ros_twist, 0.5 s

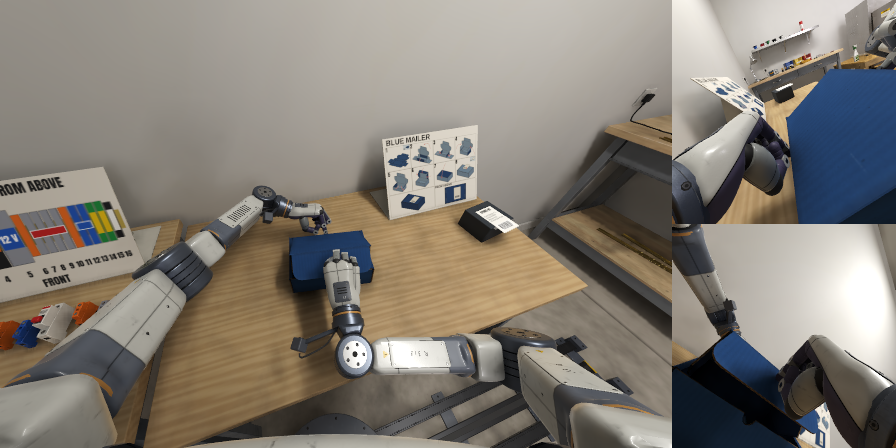R 470 6 145, 89 3 -46, 45 15 88, 0, tips 21 44 80, 17 48 125, 6 44 74, -10 40 66, -22 39 60. L 634 36 69, -23 -50 -84, -25 86 -44, 0, tips 21 -44 80, 17 -48 125, 6 -44 74, -10 -40 66, -22 -39 60. Base. Head 0 45. Camera 131 0 616, 71 0 -71, 0 -100 0

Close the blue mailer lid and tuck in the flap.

right_twist: {linear: {x: 0.019, y: 0.003, z: -0.014}, angular: {x: 0.00, y: -0.02, z: 0.00}}
right_gripper: {position: 0.000}
right_thumb: {thumb_x: 0.000, thumb_y: 0.000, thumb_z: 0.000}
right_index: {index_x: 0.000, index_y: 0.001, index_z: 0.002}
right_middle: {middle_x: 0.000, middle_y: 0.000, middle_z: 0.000}
right_ring: {ring_x: 0.000, ring_y: 0.000, ring_z: 0.000}
right_little: {little_x: 0.000, little_y: 0.000, little_z: 0.000}
left_twist: {linear: {x: -0.005, y: 0.000, z: 0.001}, angular: {x: 0.00, y: 0.00, z: 0.00}}
left_gripper: {position: 0.000}
left_thumb: {thumb_x: 0.000, thumb_y: 0.000, thumb_z: 0.000}
left_index: {index_x: 0.000, index_y: 0.000, index_z: 0.000}
left_middle: {middle_x: 0.000, middle_y: 0.000, middle_z: 0.000}
left_ring: {ring_x: 0.000, ring_y: 0.000, ring_z: 0.000}
left_little: {little_x: 0.000, little_y: 0.000, little_z: 0.000}
cmd_vel: {linear: {x: 0.000, y: 0.000}, angular: {z: 0.000}}
head: {pan: 0.00, tilt: 0.00}
